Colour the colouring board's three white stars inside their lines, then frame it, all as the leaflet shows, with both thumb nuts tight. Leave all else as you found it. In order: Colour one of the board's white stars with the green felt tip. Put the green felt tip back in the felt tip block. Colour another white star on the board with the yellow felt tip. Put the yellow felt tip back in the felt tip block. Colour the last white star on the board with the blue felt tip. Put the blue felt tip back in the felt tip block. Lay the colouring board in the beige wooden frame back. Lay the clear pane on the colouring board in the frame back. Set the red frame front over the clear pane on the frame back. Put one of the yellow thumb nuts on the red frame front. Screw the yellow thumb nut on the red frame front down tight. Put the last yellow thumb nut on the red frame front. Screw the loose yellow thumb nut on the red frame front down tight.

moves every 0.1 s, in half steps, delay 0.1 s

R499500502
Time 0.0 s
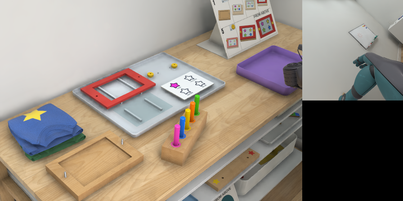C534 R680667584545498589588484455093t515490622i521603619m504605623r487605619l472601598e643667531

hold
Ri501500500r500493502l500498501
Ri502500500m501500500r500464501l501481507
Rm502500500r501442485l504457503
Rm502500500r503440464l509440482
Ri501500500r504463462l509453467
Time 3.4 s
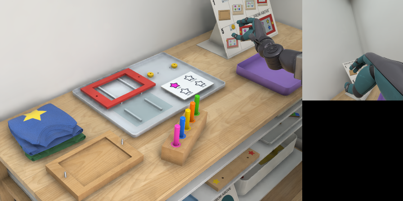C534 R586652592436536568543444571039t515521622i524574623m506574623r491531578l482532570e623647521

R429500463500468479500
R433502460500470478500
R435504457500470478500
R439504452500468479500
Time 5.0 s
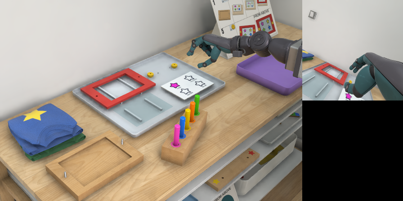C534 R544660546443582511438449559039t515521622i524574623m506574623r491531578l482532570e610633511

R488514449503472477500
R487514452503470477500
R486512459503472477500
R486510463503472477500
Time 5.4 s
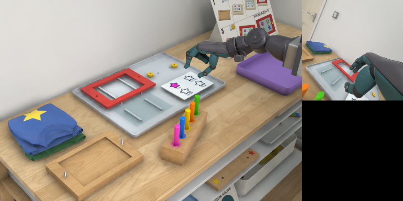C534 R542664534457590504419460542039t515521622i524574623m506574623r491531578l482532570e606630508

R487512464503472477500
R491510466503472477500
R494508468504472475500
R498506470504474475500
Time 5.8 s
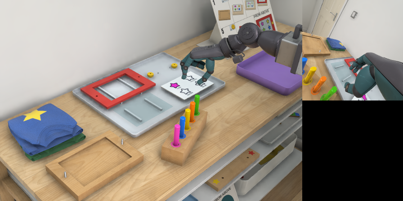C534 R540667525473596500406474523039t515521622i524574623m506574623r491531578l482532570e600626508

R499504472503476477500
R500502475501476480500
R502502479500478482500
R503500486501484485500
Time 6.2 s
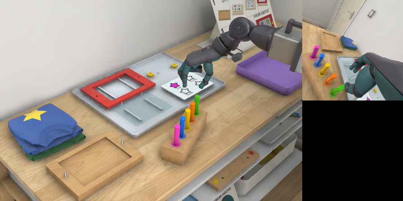C534 R540668519491600499401491503039t515521622i524574623m506574623r491531578l482532570e593622508

R503500490502488488500
R501500494499492493500
R501500498499498497500
hold
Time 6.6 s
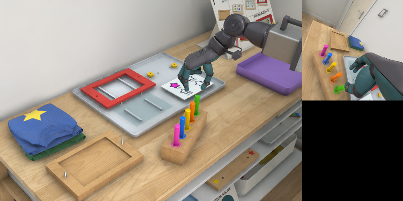C534 R541668516500600500400500494039t515521622i524574623m506574623r491531578l482532570e589620508

R501498503500500500500
hold
hold
hold
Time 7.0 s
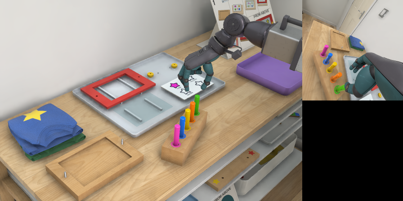C534 R541668516500600500400500494039t515521622i524574623m506574623r491531578l482532570e589619508

hold
hold
R500502504
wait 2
R501502503
R506516510
R513532518500502500500
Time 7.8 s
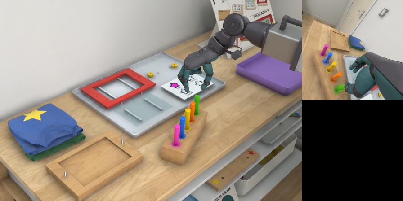C534 R541668516500600500400500494039t515521622i524574623m506574623r491531578l482532570e589620508

R517544523500504500500
R516552522
R509554514
R503554506
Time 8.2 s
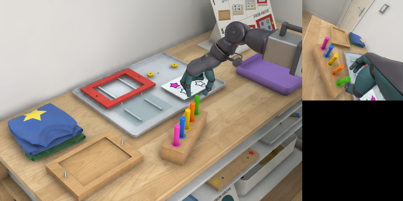C534 R544677520500600500400500495039t515521622i524574623m506574623r491531578l482532570e591627511

R501554503
R499552502
R499544502
R499534502
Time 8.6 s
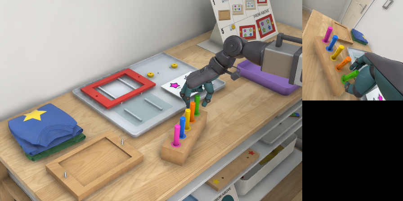C534 R544689521500600500400500495039t515521622i524574623m506574623r491531578l482532570e592637511

R502518501
hold
hold
hold
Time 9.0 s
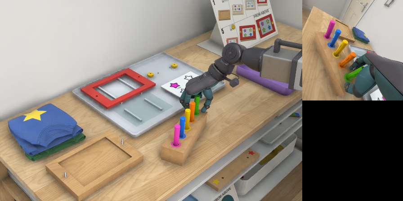C534 R544694520500600500400500496039t515521622i524574623m506574623r491531578l482532570e592641511

R499500502t502514500i498493500m498493501
hold
Ri498493500m498493501
Ri499493500m500491500
Rt500502500i499493499m500492499
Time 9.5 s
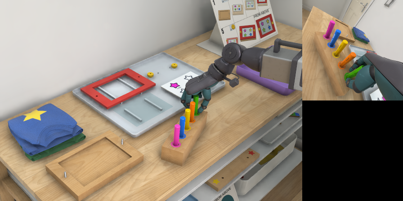C534 R544694520500600500400500495020t517533622i522567623m504567624r491531578l482532570e591641511

Rt500503499i500496499m500494499
Rt500504499i500498500
Rt500506498i500493499
Rt499507498
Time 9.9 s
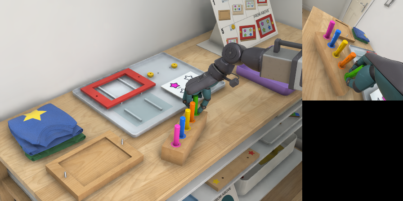C534 R544694520500600500400500495012t517534622i521563623m504559623r491531578l482532570e591641511

Rt499507497i500490497
Rt500508497i499490498
Rt501509497i499491498
R501496503t502510497
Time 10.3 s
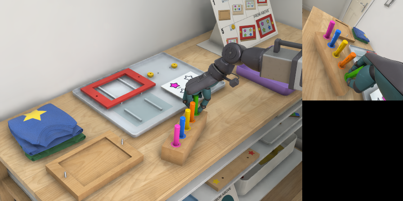C534 R544694520500600500400500495011t514534622i522560622m504559623r491531578l482532570e591641511

R501482503
R501464503
R502446501
R501432503
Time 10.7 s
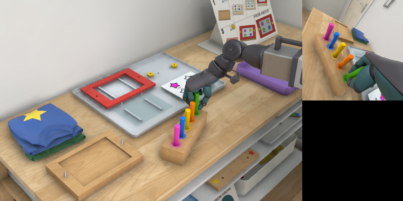C534 R544690521500600500400500495011t514534622i521559622m504559623r491531578l482532570e592637511

R503428508500502504500
R503434515502502510500
R507464533506504519500
R510496550508508527500
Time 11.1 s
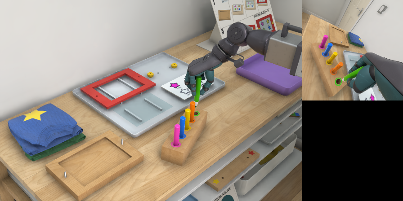C534 R545675522497600501400497496011t514534622i521559622m504559623r491531578l482532570e594626512

R510514562508510531500
R512516572507512533500
R513520583506514532500
R513522591504516531500
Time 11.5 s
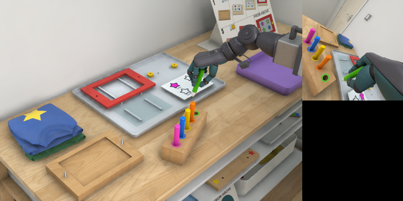C534 R546676535475596508403475503011t514534622i521559622m504559623r491531578l482532570e603633518

R514522593502516530500
R513522592499514529500
R511520583498510526500
R509516568498506521500
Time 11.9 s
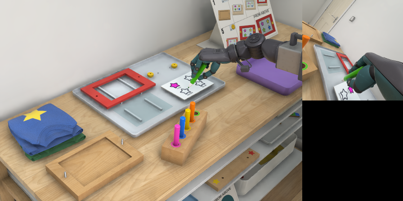C534 R548680555455589512412454513011t514534622i521559622m504559623r491531578l482532570e611645530

R507512551496504516500
R503508538496502512500
R502504522499502506500
hold
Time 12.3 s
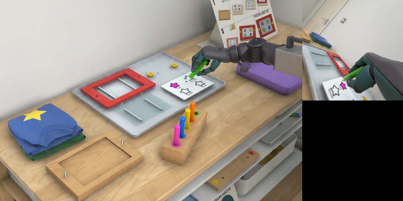C534 R549683566444582511419443517011t514534622i521559622m504559623r491531578l482532570e614652540

hold
hold
hold
R498514499
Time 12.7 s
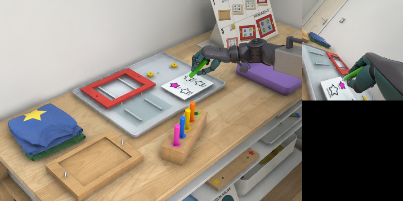C534 R549683567444582512420443517011t514534622i521559622m504559623r491531578l482532570e614652541

R498526499
R498532499
R498532499
R498530499503500499500
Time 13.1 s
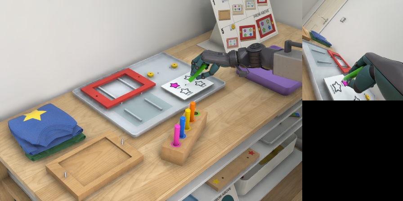C534 R549688567444582512420443517011t514534622i521559622m504559623r491531578l482532570e614656540

R500526500
R502518501
R504510500
R507504499
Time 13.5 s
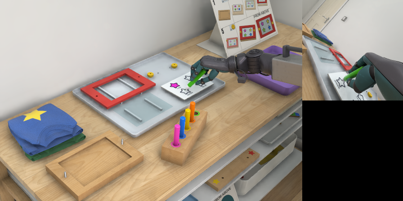C534 R549693567444582513420443516011t514534622i521559622m504559623r491531578l482532570e614661540

R507504499
R506504501
R506504501
R507504499
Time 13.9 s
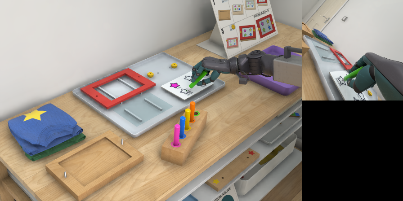C534 R550694566444582513420443516011t514534622i521559622m504559623r491531578l482532570e615662540

R507502499
R504496500
R500490500
R495490488
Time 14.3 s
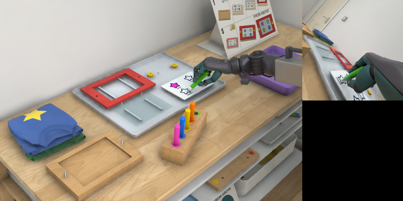C534 R552693566444582513420443516011t514534622i521559622m504559623r491531578l482532570e616662539

R490492477
R491496482
hold
R500500500
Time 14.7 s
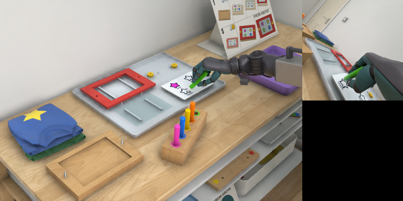C534 R550692562444582513420443516011t514534622i521559622m504559623r491531578l482532570e615660536

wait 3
R499506502
R501512503
R501512503
R499510502
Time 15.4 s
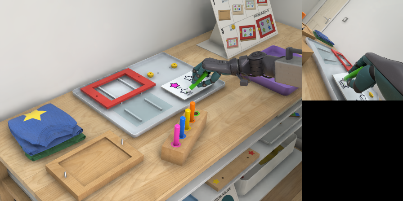C534 R550693562444582513420443516011t514534622i521559622m504559623r491531578l482532570e615661536

R500506500
R503502499
R504498502
R501494503
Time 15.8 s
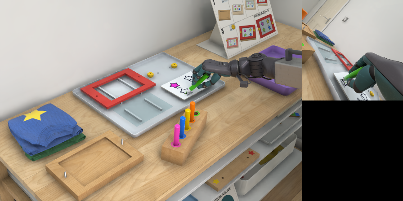C534 R550694562444582513420443516011t514534622i521559622m504559623r491531578l482532570e615662536

R495494504
R493498505
R495504504
R499508502
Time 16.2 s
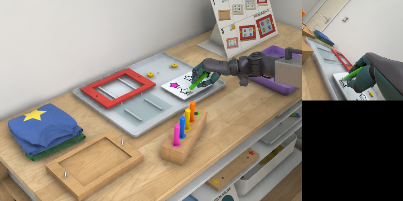C534 R550694563444582513420443516011t514534622i521559622m504559623r491531578l482532570e615661537

R504506500
R509502500
R506498501
R501494503
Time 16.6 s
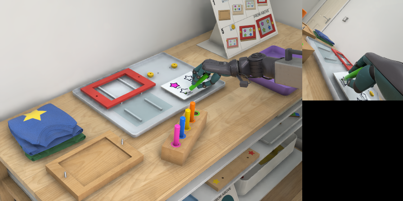C534 R551694563444582513420443516011t514534622i521559622m504559623r491531578l482532570e615662537

R493494505
R487498507
R490504506
R498508504
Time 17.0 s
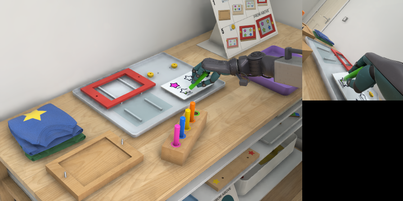C534 R549694563444582513420443516011t514534622i521559622m504559623r491531578l482532570e614661537

R509506500
R514502498
R510496498
R500492500
